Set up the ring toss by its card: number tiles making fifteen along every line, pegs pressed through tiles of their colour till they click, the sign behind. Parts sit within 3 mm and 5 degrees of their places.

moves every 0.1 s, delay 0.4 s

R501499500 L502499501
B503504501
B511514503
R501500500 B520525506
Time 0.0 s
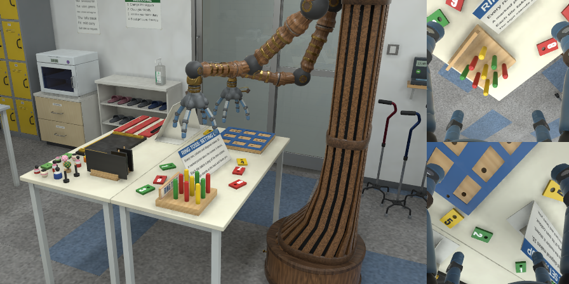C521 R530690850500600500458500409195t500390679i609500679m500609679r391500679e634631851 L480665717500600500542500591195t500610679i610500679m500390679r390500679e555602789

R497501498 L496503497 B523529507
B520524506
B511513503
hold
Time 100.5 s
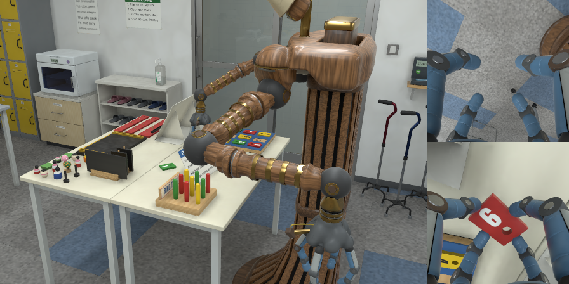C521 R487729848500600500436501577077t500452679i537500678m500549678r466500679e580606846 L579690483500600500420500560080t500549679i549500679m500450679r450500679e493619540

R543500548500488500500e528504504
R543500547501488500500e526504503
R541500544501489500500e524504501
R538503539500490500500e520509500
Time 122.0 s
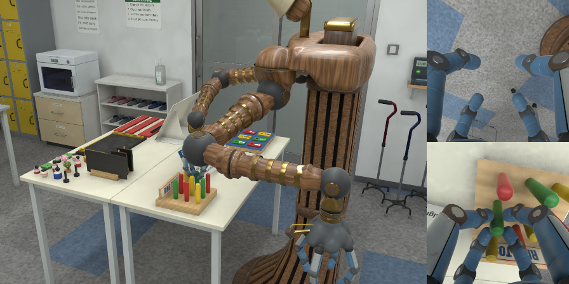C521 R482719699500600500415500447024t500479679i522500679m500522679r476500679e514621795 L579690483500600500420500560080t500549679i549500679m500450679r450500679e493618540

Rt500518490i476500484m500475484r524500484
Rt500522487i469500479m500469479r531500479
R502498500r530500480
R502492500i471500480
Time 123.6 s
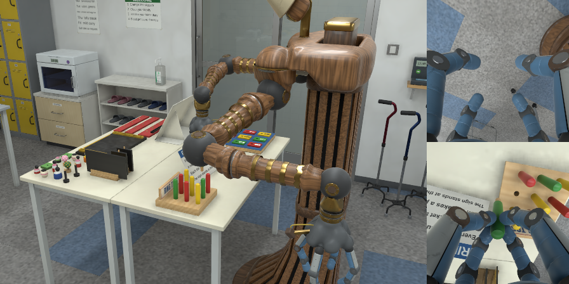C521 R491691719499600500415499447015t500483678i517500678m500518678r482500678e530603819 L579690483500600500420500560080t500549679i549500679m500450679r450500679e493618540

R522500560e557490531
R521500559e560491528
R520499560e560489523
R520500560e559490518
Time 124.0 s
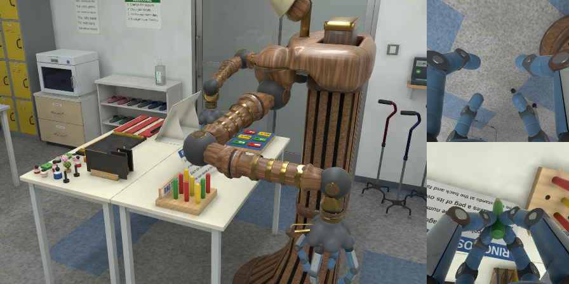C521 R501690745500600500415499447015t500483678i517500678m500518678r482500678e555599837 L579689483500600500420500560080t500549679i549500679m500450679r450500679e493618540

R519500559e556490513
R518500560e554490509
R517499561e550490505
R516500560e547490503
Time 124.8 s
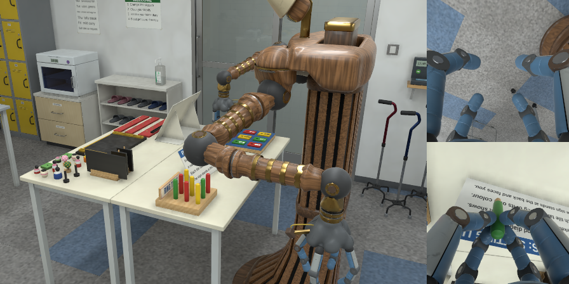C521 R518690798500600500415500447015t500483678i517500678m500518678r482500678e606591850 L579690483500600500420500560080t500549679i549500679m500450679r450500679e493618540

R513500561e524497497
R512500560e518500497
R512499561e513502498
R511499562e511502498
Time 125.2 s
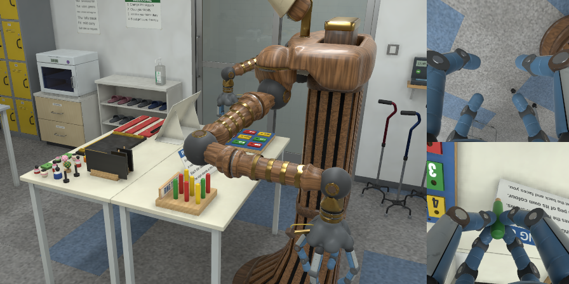C521 R524690825500600500415500447015t500483678i517500678m500518678r482500678e623590849 L579689483500600500420500560080t500549679i549500679m500450679r450500679e493618540

R510500562e505501499
R509500561e501504500
R508498562501500500500e497505501
R508500561e491507502
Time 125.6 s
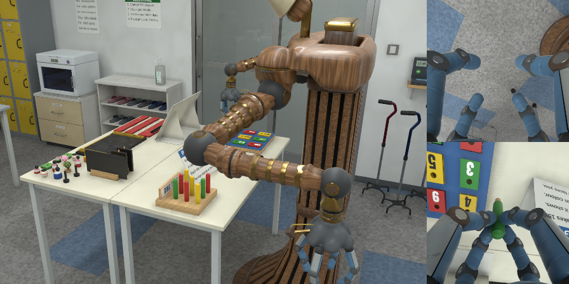C521 R529690852500600499415500447015t500483678i517500678m500518678r482500678e629590848 L579689483500600500420500560080t500549679i549500679m500450679r450500679e492618540

R507500562e485507503
R506503562e482513503
R505507561e476516504
R504516558e470520503 L501500500
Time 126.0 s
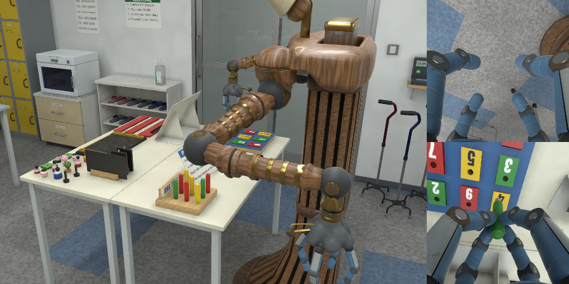C521 R533690879500600499415500447015t500483678i517500678m500518678r481500678e628593848 L579689483500600500420500560080t500549679i549500679m500450679r450500679e492618540

R503523553e465523502
R502528540e468523500
R501527527e473520499
R501521513e484516499
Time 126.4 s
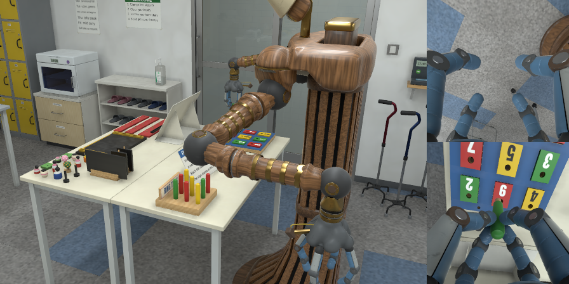C521 R536692904500600499415499447015t500483678i517500678m500518678r481500678e621598849 L579690483500600500420500560080t500549679i549500679m500450679r450500679e492618540

R500511504e494507499
R499504499
hold
R500499499
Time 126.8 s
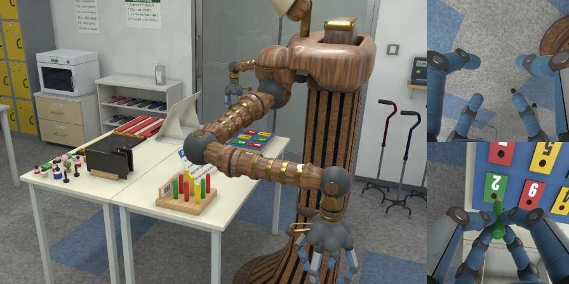C521 R537705923500600498415499447015t500483678i517500678m500518678r481500678e606609850 L579689484500600500420500560080t500549679i549500679m500450679r450500679e493618540

hold
R501500500i471498480m500470481r530501480
R502505499501500501500
R502510499
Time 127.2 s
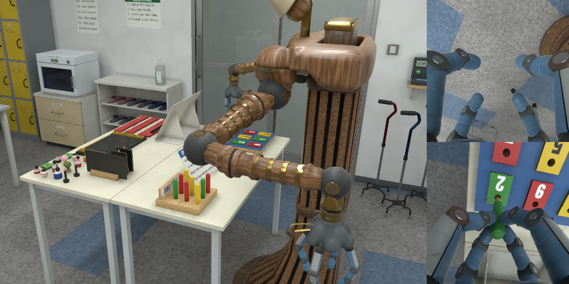C521 R537707923500600500415500447015t500483678i517500678m500518678r481500678e606610849 L579689483500600500420500560080t500549679i549500679m500450679r450500679e493618540

R502511499
R502509499500500501500
R501507499
R501506500
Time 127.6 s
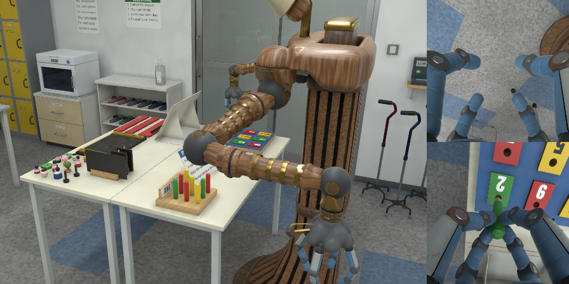C521 R537708923500600501415500447015t500483678i517500678m500518678r482500678e606610849 L579689483500600500420500560080t500549679i549500679m500450679r450500679e493618540

hold
hold
hold
R501499499
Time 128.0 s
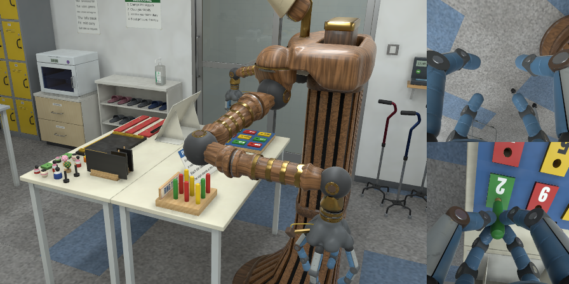C521 R537713923499600501415499447015t500483678i517500678m500518678r481500678e606614849 L579689484500600500420500560080t500549679i549500679m500450679r450500679e493618540

R501500499
R501503499
R501508499
R500511500
R501513500
R501512500
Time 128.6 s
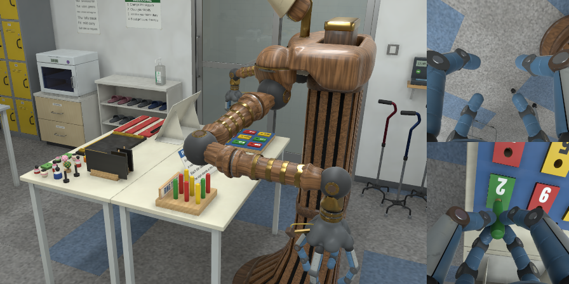C521 R538713923499600501415499447015t500483678i517500678m500518678r481500678e606614849 L579689483500600500420500560080t500549679i549500679m500450679r450500679e493618540

R501514499
R501514499
R502510500
Ri471500480m500469479r529500480
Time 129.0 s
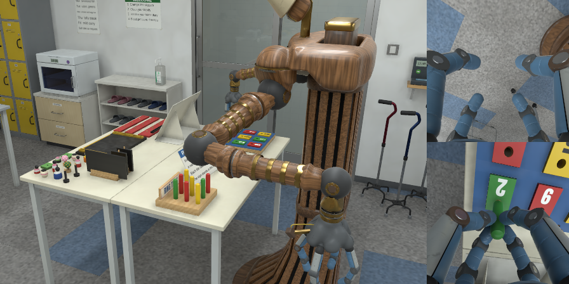C521 R537717923499600501415499447015t500483678i516500678m500518678r481500678e605617848 L579690483500600500420500560080t500549679i549500679m500450679r450500679e492618540

hold
hold
R502503500e499497500
R502498500
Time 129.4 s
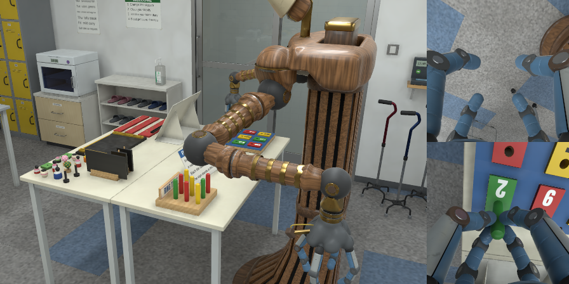C521 R537719923499600501415499447015t500483678i516500678m500518678r482500678e604618848 L579690483500600500420500560080t500549679i549500679m500450679r450500679e492618540

R502498500
R502498500
hold
hold
R501499500t500515491i477500486m500476486r523500486
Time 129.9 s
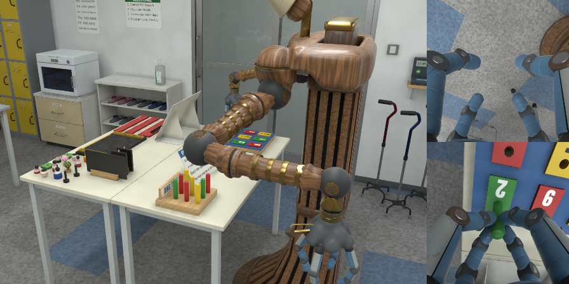C521 R537719923499600501415500447015t500483678i516500678m500518678r482500678e604617848 L579689484500600500420500560080t500549679i549500679m500450679r450500679e492618540

Rt500505497i492500496m500492496r508500496
Rt500499500i501500500m500501500r499500500
Rt500499500
Rt500499499i501500499m500501499r499500499
R501499499t500498499i502500499m500502499r498500499
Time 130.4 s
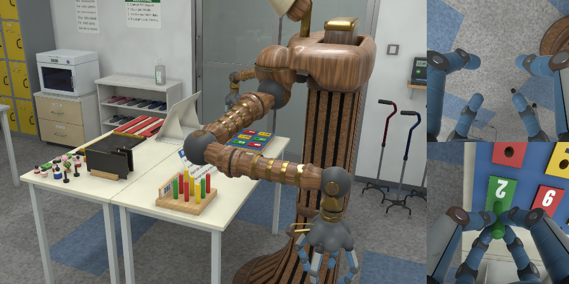C521 R537718923499600501415499447017t500482678i517500678m500518679r481500678e604617848 L579689483500600500420500560080t500549679i549500679m500450679r450500679e493618540

R501493499t500494500i507500500m500506500r495500500
R500483499t500488500i513500500m500512500r488500500
R499471493t500489501i512500501r490500501
R496462484m500507501e515475504
R492457471e519470504
R488457457499500499500e521469501
